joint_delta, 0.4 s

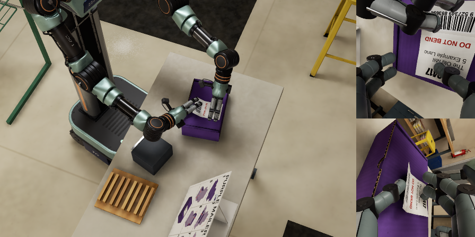R joints 27 3 56 72 -83 -72, 578 -50 110, 11 92 -37, 43 29 85, 23, tips 0 -23 147, 12 18 146, -12 18 147. L joints 50 -16 34 16 -74 -55, 657 -33 105, 11 -46 -88, -42 78 -46, 54, tips 0 35 144, 12 -36 146, -12 -36 147. Torso joints 809. Base. Camera 1199 -893 1767, -33 39 -86, 80 60 -3

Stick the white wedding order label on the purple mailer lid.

R460513559512482522493t500507498i500501500m500500500 L507508458517533478522t500522502i500501500m500500500 B500500500
